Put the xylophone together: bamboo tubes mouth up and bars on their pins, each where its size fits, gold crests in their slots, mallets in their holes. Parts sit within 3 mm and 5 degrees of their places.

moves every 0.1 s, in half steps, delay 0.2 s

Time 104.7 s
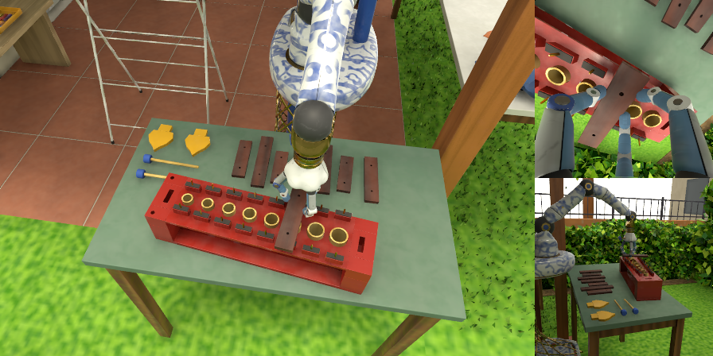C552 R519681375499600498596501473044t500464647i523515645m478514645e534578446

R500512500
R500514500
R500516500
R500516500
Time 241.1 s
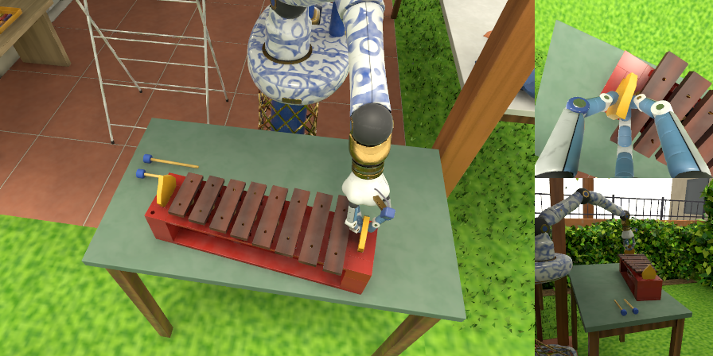C552 R551680357507597477404512525006t500483647i506506645m494506644e542595448

R500518498
R500512500
R500506502
hold
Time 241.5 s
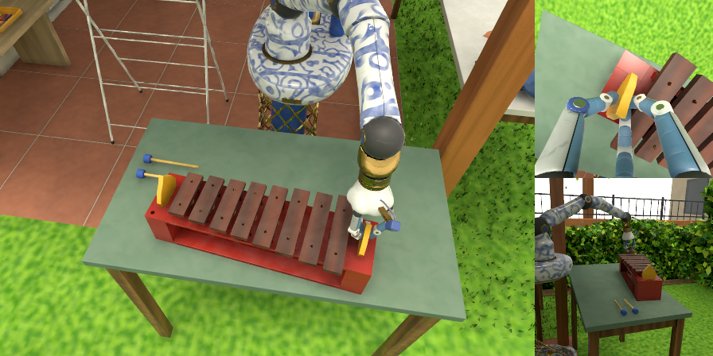C552 R552684356503598479403508525006t500483647i506506645m494506644e543599446

R500500500
hold
hold
hold
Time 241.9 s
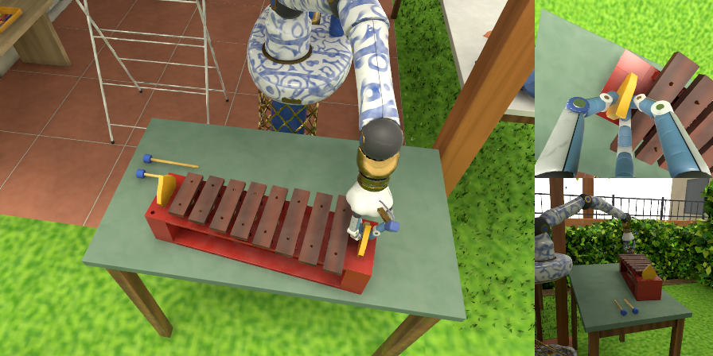C552 R552684356503598479403509525006t500483647i506506645m494506644e543599446

R500502500t500507497i494495496m506496496
R500504500t500499500i499500500m501500500
R500502500i501500500m499500500
R500500500t500499500i501501500m498501500
R500498500t500499500i502501500
R500494500t500498500i502501500m498501500
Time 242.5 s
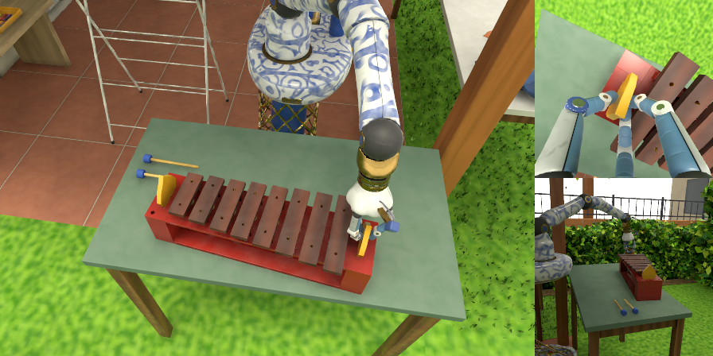C552 R552685356503598479403509525010t500481647i507507645m493507645e543599446

R500486502t500491499i513506500m489505501
R499476506t500487500i517508501m484508502
R498458510t500490500i516507501m485507502
R495442513502502500500t500496500m490504501
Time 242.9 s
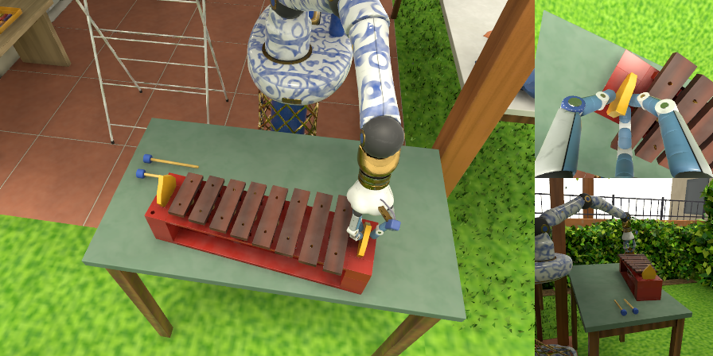C552 R552682356503598479403509525028t500473647i516511645m484511645e543597447

R484432517502504500500m495502500
R467430522502506500500t500501500
R440448533504510499500i501500500
R418472542504512499500m499500500
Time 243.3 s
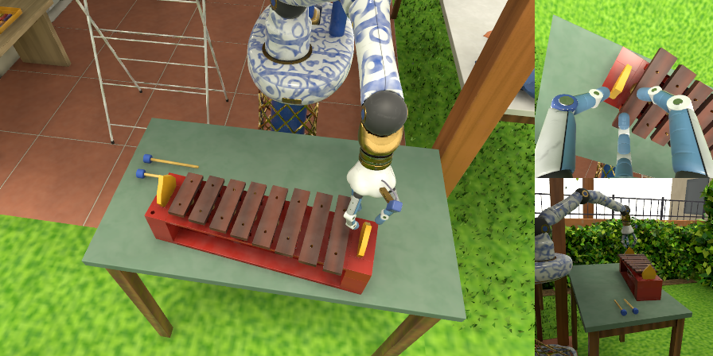C552 R548668360503598479404509527045t500469647i526516646m474515646e541588452

R407492544504512499500
R403506543504512499500
R403514543506514501500
R405516546506516501500
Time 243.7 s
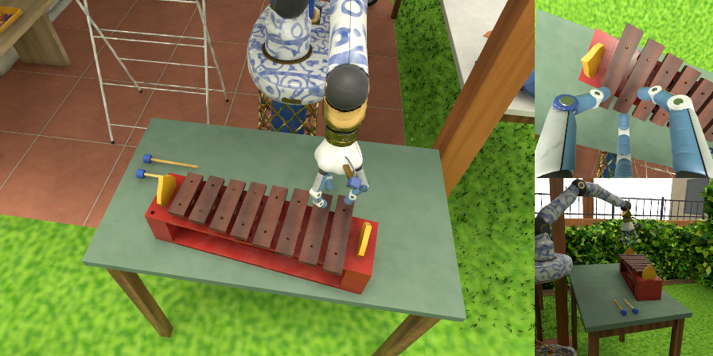C552 R529665369503598482407509536045t500469647i526515646m474515646e534578458

R405516546504516499500
R403516545504516499500
R405516544506516501500
R406514542506518501500
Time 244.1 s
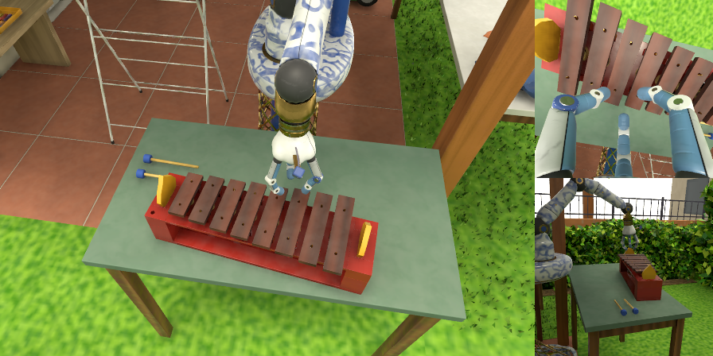C552 R507669380501599484412509547045t500469647i526515646m474515646e526573461

R405514544504518499500
R403516543504518501500
R403516543506518501500
R405516544506518501500
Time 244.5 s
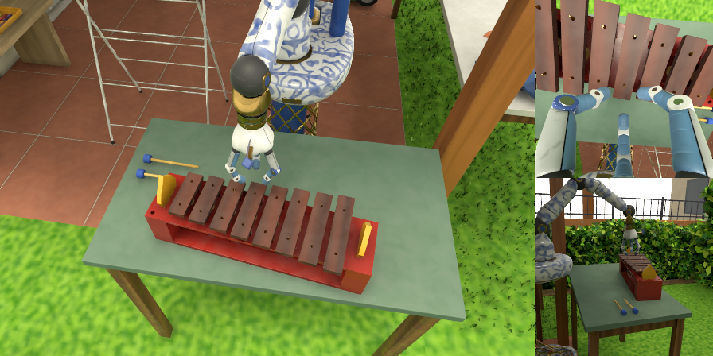C552 R486672389499599488420507559045t500469647i526515646m474515646e518572461

R405516544504518501500
R405516546504518501500
R405516544504518501500
R406516542504518501500
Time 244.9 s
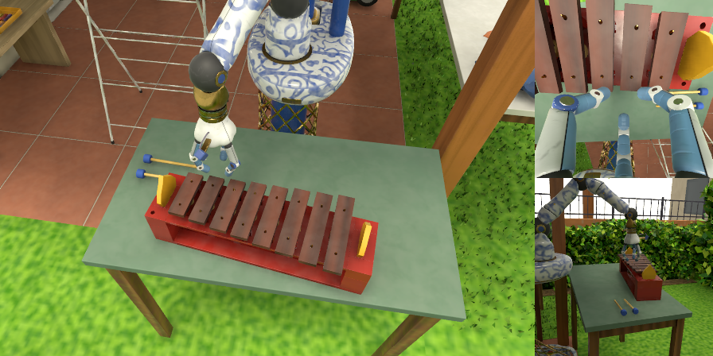C552 R464676399498600491429505570045t500469647i526515646m474515646e509573460

R405516544504518501500
R405516544504518503500
R403516543504518503500
R405518544502516502500
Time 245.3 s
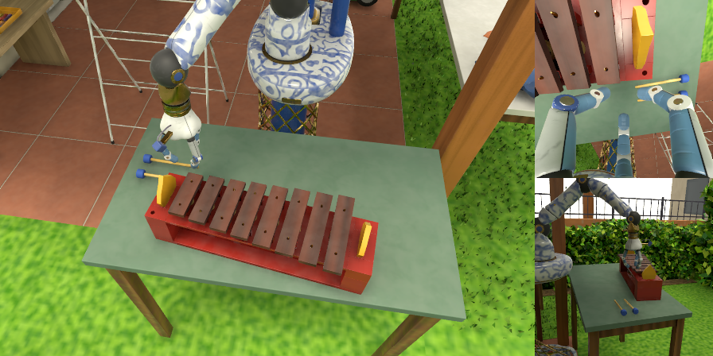C552 R443680409496600495439502579045t500469647i526515646m474515646e499577458

R407528544502516502500
R410534541502516502500
R417546538504514503500
R423560535502514502500
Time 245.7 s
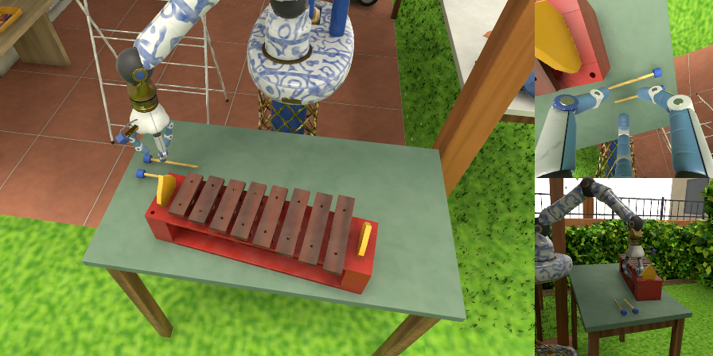C552 R422686419495600497450500586045t500469647i526515646m474515646e487583456

R435576529502514502500
R448586524502512502500
R469584514502510502500
R484574509500508502500
